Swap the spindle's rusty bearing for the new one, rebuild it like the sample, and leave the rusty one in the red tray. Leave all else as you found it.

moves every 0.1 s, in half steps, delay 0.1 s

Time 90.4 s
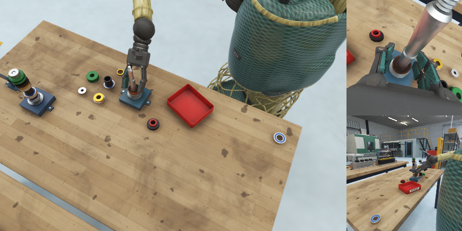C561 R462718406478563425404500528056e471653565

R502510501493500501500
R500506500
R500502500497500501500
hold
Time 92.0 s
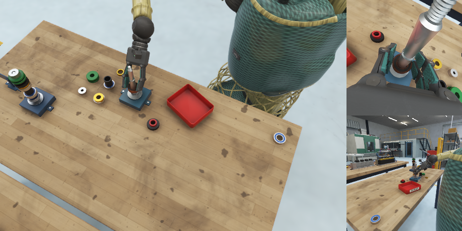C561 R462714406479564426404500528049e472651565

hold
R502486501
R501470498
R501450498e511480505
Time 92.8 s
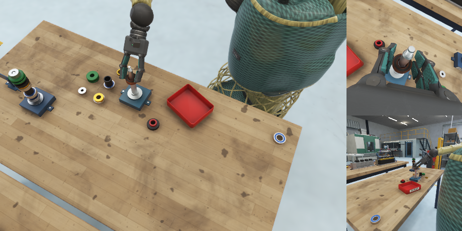C561 R462699406479564426404500528048e475644567

R501410498
R503412497500502500500
R511422496500506500500
R534444491499512502500e516460488
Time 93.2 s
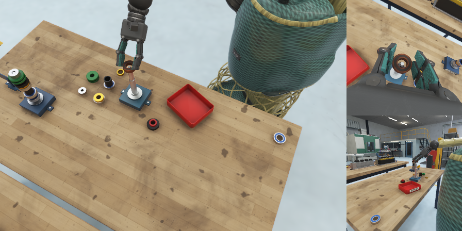C561 R462680406478564427404500529048e480636568

R562470483500516500500e518452475
R586496479500518500500
R600514476500520500500
R603528475500522500500
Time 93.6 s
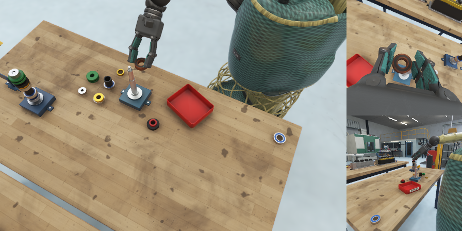C561 R477675402469564430409500541048e484626563

R601538474500522500500
R596548476501522498500
R590558478503522499500e503464399
R582568481503522499500e499474388
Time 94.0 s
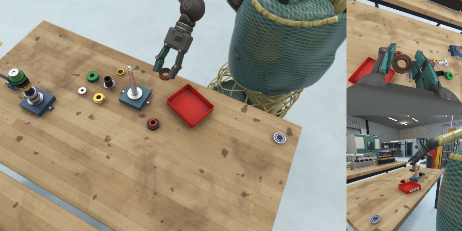C561 R498684397457564436417500555048e487613546

R575578483500522500500
R565586485500522500500
R556592487500522500500
R543590491501520498500
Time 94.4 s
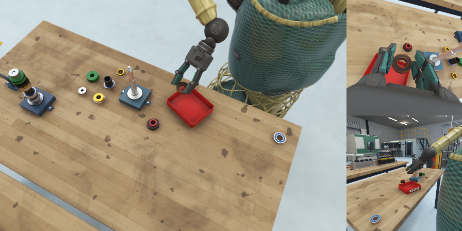C561 R513702394447564444427500568048e487609520

R532582492501518498500
R521562496500512500500
R512538499500508500500
R504516502
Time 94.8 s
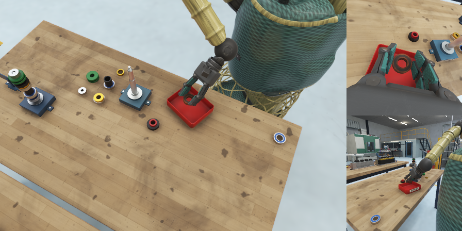C561 R519718392441564451435500576048e487613496

hold
hold
hold
hold
R502500496500490500500
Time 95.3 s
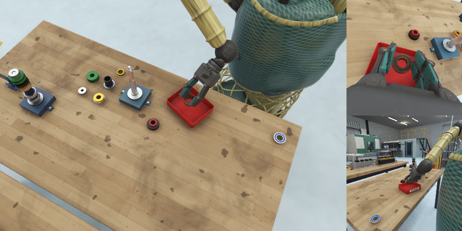C561 R520719392441564451436500577048e486614494

R502500495500478500500
R500500496500470500500
R499500493500466500500
R499502493500464500500
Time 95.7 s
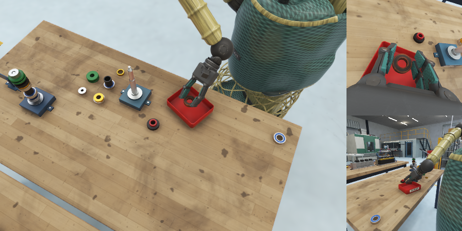C561 R520719391450564442424500565048e484616499

R501500494498462499500
R501500494498462499500
R501500494500462500500
R501502492500462500500
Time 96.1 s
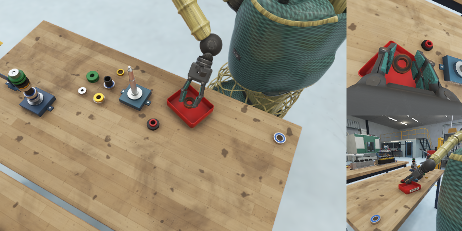C561 R520719390468564430409500542048e478621512

R501500492500464500500
R499502493500464500500
R500500491500462500500
R501502494501462498500
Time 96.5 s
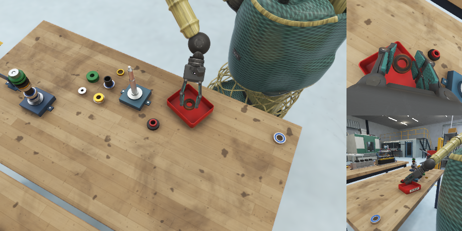C561 R520720388488564424401499515048e476623522

R499500493501464498500
R501500494500464500500
R501500492500464500500
R500500491500464500500
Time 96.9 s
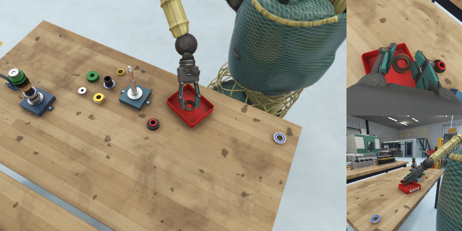C561 R520720386510564424401500487048e480618525

R499500493500464500500
R501500494500464500500
R501502494500464500500
R501504494500464500500
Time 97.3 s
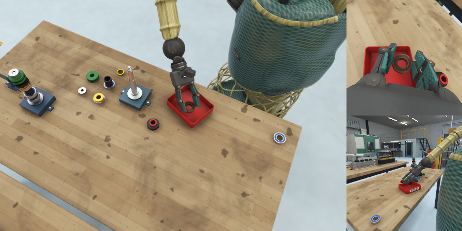C561 R520720385530564429408500461048e489607517

R501504494500464500500
R501512494502470501500
R499524493502478501500
R500538496
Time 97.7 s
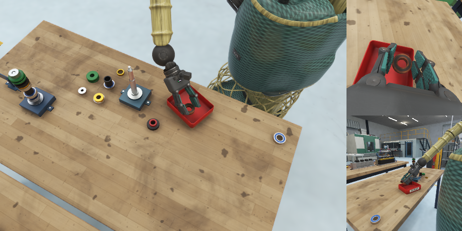C561 R520722383546565439420500440048e494603507

R498548499
R501542498
R501532498501500498500
R501514498
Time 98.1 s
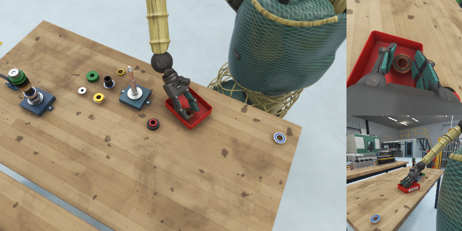C561 R520731383548564440422500437048e489609503

R500502500
hold
hold
R500502500500500500510
hold
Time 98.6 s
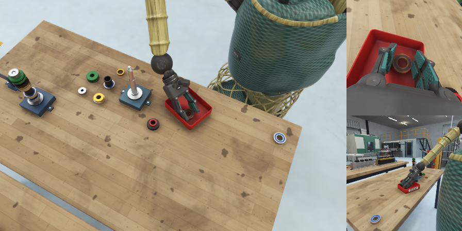C561 R520732383548564440422500437048e487610502

hold
hold
R500494500
R500482500
